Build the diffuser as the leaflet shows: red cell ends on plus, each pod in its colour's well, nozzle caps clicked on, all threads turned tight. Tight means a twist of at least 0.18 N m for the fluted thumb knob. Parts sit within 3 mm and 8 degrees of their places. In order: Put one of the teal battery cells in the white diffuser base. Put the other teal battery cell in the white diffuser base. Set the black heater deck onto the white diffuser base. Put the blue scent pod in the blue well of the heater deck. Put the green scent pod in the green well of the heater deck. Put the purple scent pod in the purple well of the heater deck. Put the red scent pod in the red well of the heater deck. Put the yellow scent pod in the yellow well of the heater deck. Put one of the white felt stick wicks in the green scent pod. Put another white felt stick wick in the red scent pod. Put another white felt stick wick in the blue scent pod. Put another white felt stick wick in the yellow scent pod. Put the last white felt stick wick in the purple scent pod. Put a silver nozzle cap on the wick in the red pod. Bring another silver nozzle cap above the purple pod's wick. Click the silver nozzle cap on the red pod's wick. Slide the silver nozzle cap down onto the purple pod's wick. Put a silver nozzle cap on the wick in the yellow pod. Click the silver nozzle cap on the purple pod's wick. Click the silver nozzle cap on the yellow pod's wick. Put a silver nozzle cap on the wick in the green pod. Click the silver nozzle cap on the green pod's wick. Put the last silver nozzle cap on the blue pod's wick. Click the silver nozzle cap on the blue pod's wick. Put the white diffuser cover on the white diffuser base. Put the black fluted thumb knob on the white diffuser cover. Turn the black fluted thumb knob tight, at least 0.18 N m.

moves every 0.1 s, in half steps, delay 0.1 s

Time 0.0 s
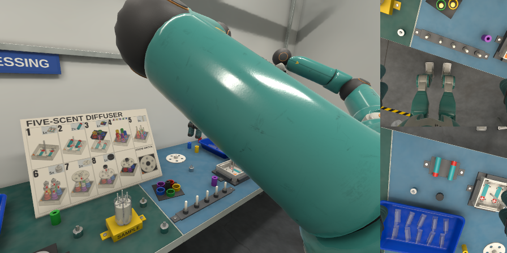C516 R593539456499600500442499419126t500425646i512574647m488574647e658510430 L514536378500600500558500582126t500575645i512426647m488426647e488490309

hold
R500494500 L501492498
R501478498502500501500e502490501 L503476499502500501500e499496502
R502458497501500503500e503474499 L504456498e502486504
R502444497501500503500e501460498 L504444498501500503500e509472501
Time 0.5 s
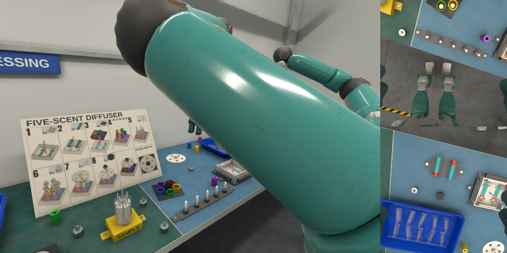C516 R593534455498600501442499419126t500425646i512574647m488574647e658507430 L515530378499600502558499582126t500575645i512426647m488426647e489488309

R503452499e501454496 L501450498501500503500e512470501
R500458500502500501500e506448492 L503456499e514466497
R501462498e508444488 L501462498e516466494
R499462497e508438484 L500464500e520466492
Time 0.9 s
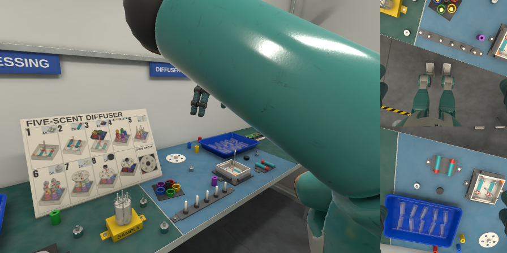C516 R593523455497600501442499419126t500425646i512574647m488574647e659496429 L515519377498600502558500582126t500575645i512426647m488426647e492481309

R498466499e508432481 L500468500e522468493
R497472501498498499500e504422476 L499472502e526472493
R496484502497498498500e499404466 L495484504499500497500e532478492
R494500506498500496500e492416466 L492504504498500496500e520498499
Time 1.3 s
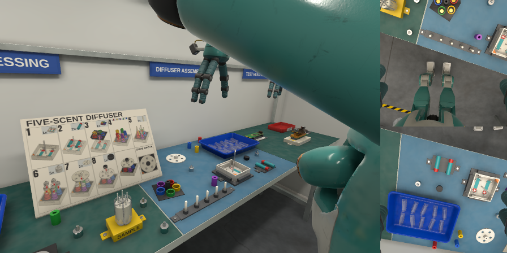C516 R593516455498600500442499418126t500425646i512574647m488574647e659478423 L515512378498600502558500582126t500575645i512426647m488426647e498474307

R497510505e489460483 L493516503
hold
hold
hold
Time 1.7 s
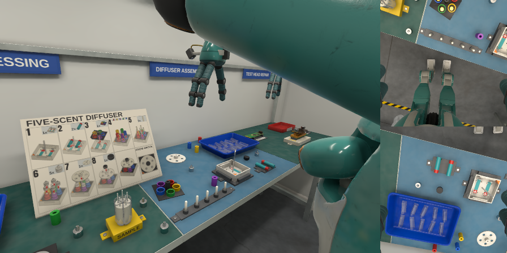C516 R592518456499600500442499418126t500425646i512574647m488574647e658473421 L514515378500600500557500582126t500575645i512426647m488426647e498476308

L504496498500500500500
B502497493
B506489479
B510481463
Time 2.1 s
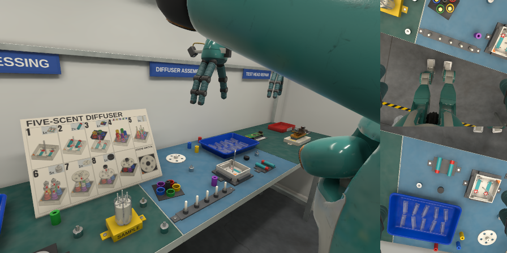C516 R597517457499600500440500420126t500425646i512574647m488574647e661473421 L516514381500600501560499580126t500575645i512426647m488426647e499476313

B513474451
B514470444
B514470444
B512474450
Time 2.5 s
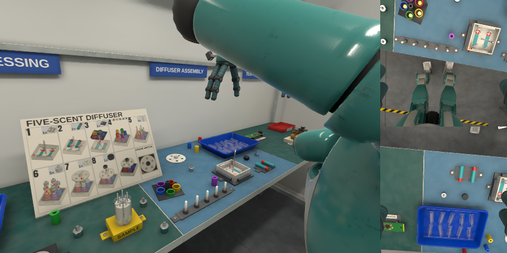C516 R625518470499600500428499431126t500425646i512574647m488574647e682473423 L533514408500600500572500569126t500575645i512426647m488426647e504476342

B509481462
B506489477
L496496494
hold
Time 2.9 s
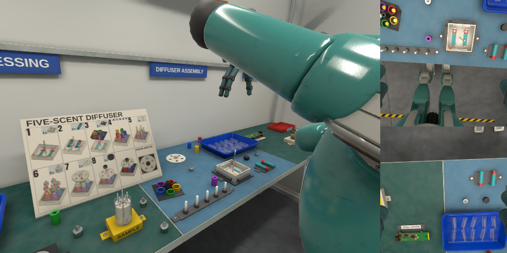C516 R639518473499600500422499437126t500425646i512574647m488574647e692473422 L542514420500600500577500563126t500575645i512426647m488426647e508475356

hold
hold
hold
hold
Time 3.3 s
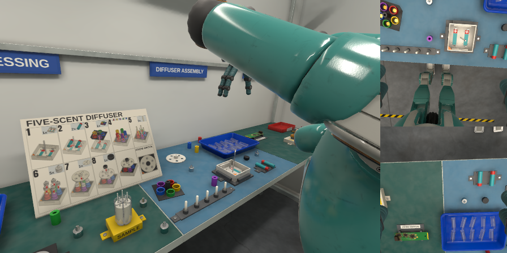C516 R638518473499600500423499437126t500425646i512574647m488574647e692473422 L541514419500600500577500564126t500575645i512426647m488426647e508475355

hold
hold
R500500500 L500500500 E505503
E523513
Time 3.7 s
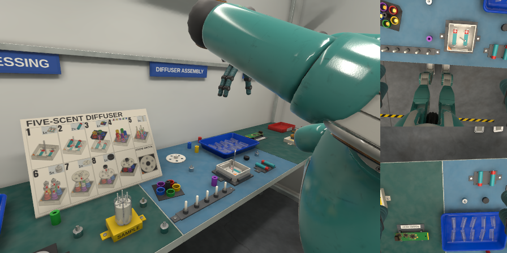C516 R638518473499600500423499437126t500425646i512574647m488574647e692473422 L541514419500600500577500564126t500575645i512426647m488426647e508475355

E544526
E555532
E545526
hold
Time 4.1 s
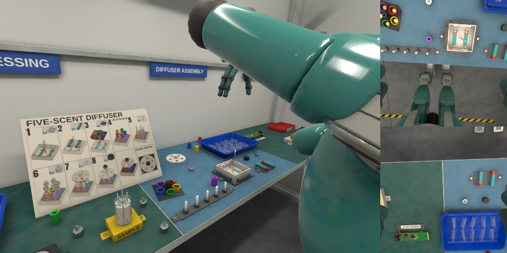C516 R638518473499600500423499437126t500425646i512574647m488574647e692473422 L541514419500600500577500564126t500575645i512426647m488426647e508475355

hold
hold
hold
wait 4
R503500499500498500500
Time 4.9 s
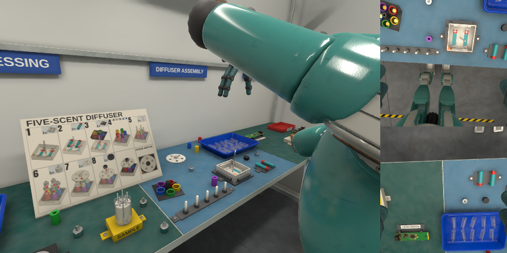C516 R638518473499600500423499437126t500425646i512574647m488574647e692473422 L541514419500600500577500564126t500575645i512426647m488426647e508475355

R504502500500494500500
R506506501500490500500
R508508503502486501500e507504497
R511510502502484501500e510504495
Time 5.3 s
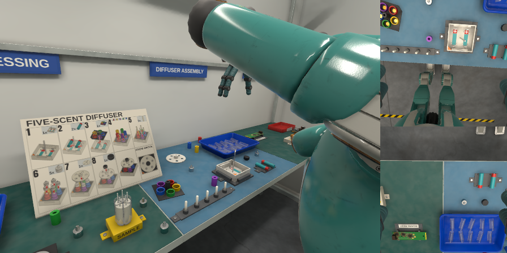C516 R639519473499600501427500431126t500425646i512574647m488574647e693474422 L541514419500600500577500564126t500575645i512426647m488426647e508475355

R513512501502480501500e512508496
R515516502502476501500e514512497
R512518503501472503500e513514498
R511522502501468503500e511518497
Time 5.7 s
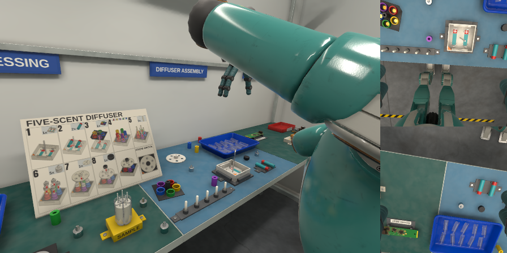C516 R642522474497600501441500419126t500425646i512574647m488574647e696476421 L541514419500600500577500564126t500575645i512426647m488426647e508475355

R511526502501464503500e514518500
R507528500501460503500
R503530499501456503500
R498536499501454503500
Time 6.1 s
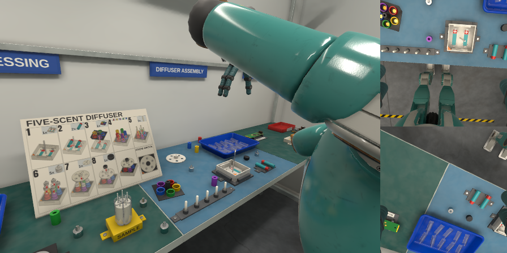C516 R644528474495600501468499405126t500425646i512574647m488574647e699481421 L542514419500600501577500564126t500575645i512426647m488426647e508475355

R492538497501450503500e507524507
R486540496500446504500e507526511
R478540494500442504500e504528517
R472538492501440506500e501528517
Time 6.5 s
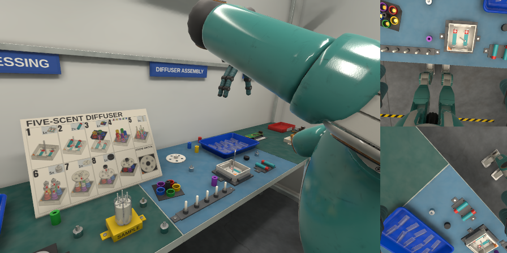C516 R641537473492600499508499400126t500425646i512574647m488574647e700487424 L541514419500600500577500564126t500575645i512426647m488426647e508476355

R465540488501434506500e495526520
R460540485502434504500e488524523
R457540485502434504500e486522522
R453534485502432504500e484518523
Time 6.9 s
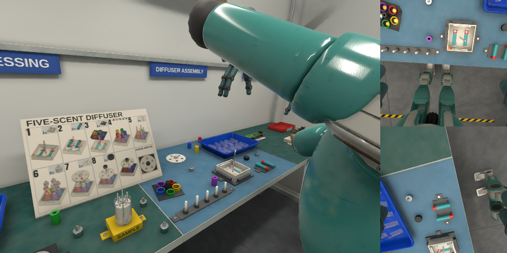C516 R632546470491599496555502417126t500425646i512574647m488574647e698492428 L541514419500600500577500564126t500575645i512426647m488426647e508476355

R452532479502430504500e477512526
R451528477505432503500e476508523
R451524477505432503500e475506522 Le496504502
R453522478503432502500e472504523
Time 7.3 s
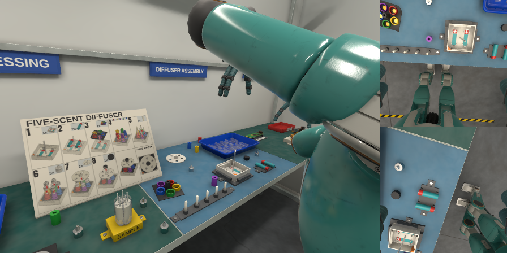C516 R621553465492599494590505456126t500425646i512574647m488574647e692495434 L541515419500600500577500564126t500575645i512426647m488426647e507476356

R455514477506434501500e471498520
R459518475506438501500e472498518
R463516477504442500500e471492517
R468508480506444499500e473488514
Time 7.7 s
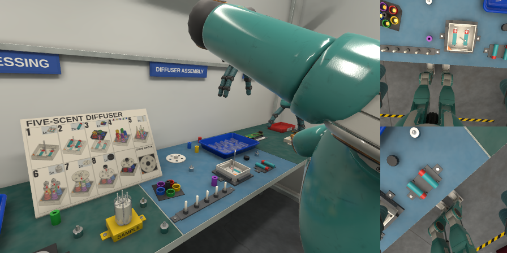C516 R612556460494600495600506504126t500425646i512574647m488574647e686494438 L541514419500600500577500564126t500575645i512426647m488426647e508476355

R470508479506448499500e473492514
R475506480504452498500e477488511
R480506483504458498500e479484508
R482502487504462498500e481490507
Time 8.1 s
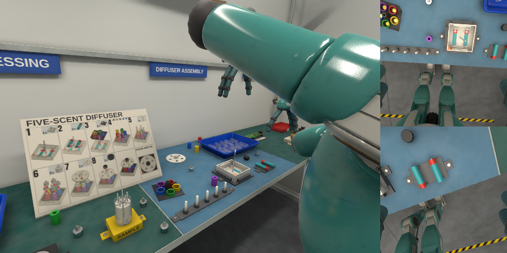C516 R607558456497600497593504537126t500425646i512574647m488574647e682492440 L541514419500600500577500564126t500575645i512426647m488426647e508476355

R486500489504468498500e485488505
R490504489504474498500e488492504
R493500493504480498500e489492503
R496500495501486498500e492494502
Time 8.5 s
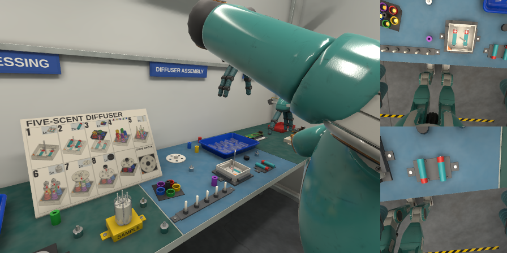C516 R604558453500600500581500559126t500425646i512574647m488574647e677489441 L541514419500600500577500564126t500575645i512426647m488426647e508475355

R497500498500490500500
hold
hold
hold
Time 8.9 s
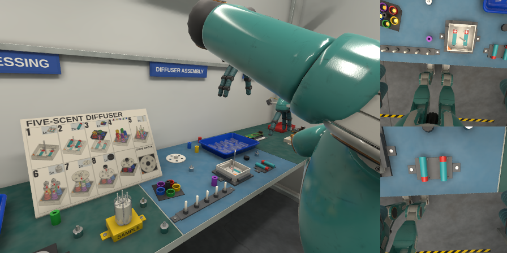C516 R604558453500600500578500562126t500425646i512574647m488574647e677489441 L541514419500600500577500564126t500575645i512426647m488426647e508476355

R500502500t500501500i500499500m500499500 L497504498t500499500i500501500m500501500
R499506502t500509500i500491500m500491500 L481524493500496500500t500491500i500509500m500509500
R498512503501500498500t500512500i500488500m500488500 L462546488500490500500t500488500i500512500m500512500
R495516504t500511500i500489500m500489500 L447564486497482501500t500489500i500511500m500511500
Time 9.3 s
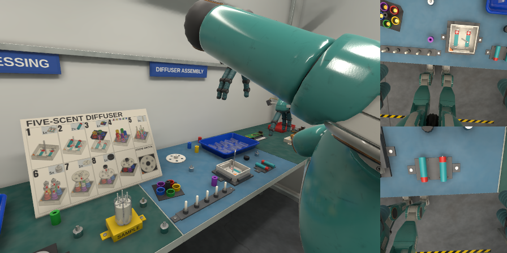C516 R604560453500600500578500562115t500433646i512566647m488566647e676489442 L537519417500600501575500567117t500567646i512434647m488434647e504478353

R495516504t500508499i500490499m500490499 L441572482497478501500t500492500i500511500m500511500
R498516503501502498500t500507500i500489500m500489500 L437578480499474502500t500493500i500511500m500511500
R496516502t500506500i500489500m500489500 L439578481500474500500t500494500i500511500m500511500
R495518504t500506500i500488500m500488500 L438578483499474502500t500494500i500511500m500511500
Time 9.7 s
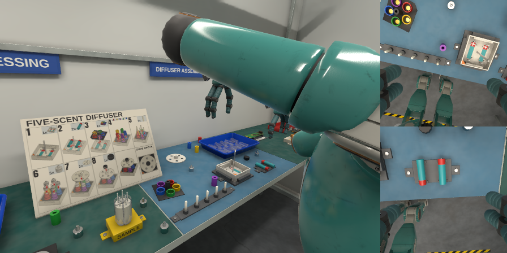C516 R603563454501600501579499562093t500442646i512553647m488553647e674491443 L524536413499600499561501579094t500558646i512447647m488447647e493487347

R494520506t500507500i500489500m500489500 L436578482497474501500t500494500i500511500m500511500
R496520507503500499500t500508500i500489500m500489500 L436578482497474501500t500493500i500511500m500511500
R496522507t500508500i500488500m500488500 L439578481499474502500t500492500i500511500m500511500
R494524506t500509500i500488500m500488500 L439576481500472500500t500491500i500512500m500512500
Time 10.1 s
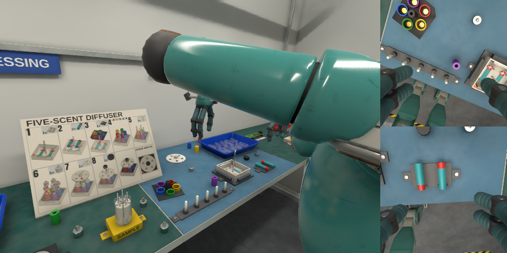C516 R602568455502600502579498562071t500451646i512540647m488540647e673493444 L510554409499600498544503590073t500550646i512460647m488460647e486496340

R494524506501502498500t500509500i500488500m500488500 L436576482500472500500t500491500i500512500m500512500
R496524507t500509500i500488500m500488500 L436578482499474502500t500491500i500512500m500512500
R496524507t500510500i500489500m500489500 L439578481497474501500t500491500i500513500m500513500
R495524508t500512500i500494500m500494500e488504504 L439578481497474501500t500489500i500506500m500506500
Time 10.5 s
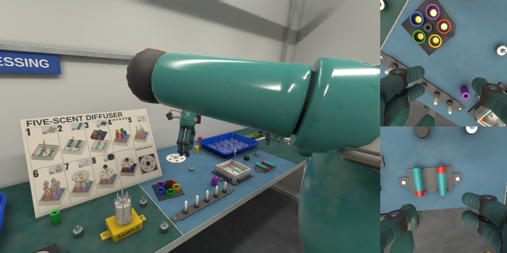C516 R601573457503600502579497561047t500462646i512526647m488526647e670495445 L496571405500600496524504597049t500539646i512474647m488474647e482505334

R493524507503500499500t500512500i500496500m500496500 L438576483500476500500t500488500i500506500m500506500
R494524506t500512500 L444568484500482500500t500487500
R494524506501502498500t500506498i500494498m500494498 L457556485499490502500t500497499i500504499m500504499
R496524507t500503500i500499500m500499500 L477528495t500490496i500509497m500509497
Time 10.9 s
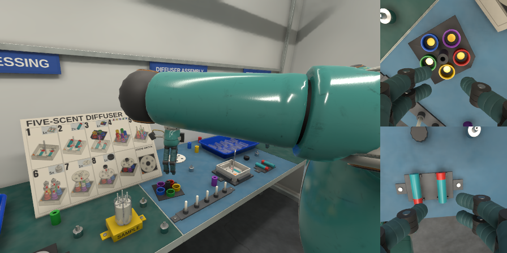C516 R599578459503600503580495560029t500475646i512521647m488521647e667497447 L484586401500600495510505599030t500526646i512479647m488479647e480512331

R496524507t500502500 Lt500497499i500502499m500502499
R496522507501500498500 L502500501t500490498i500505499m500505499
R495520504 Lt500487496i500508497m500508497
R495518504 Lt500502501i500497501m500497501
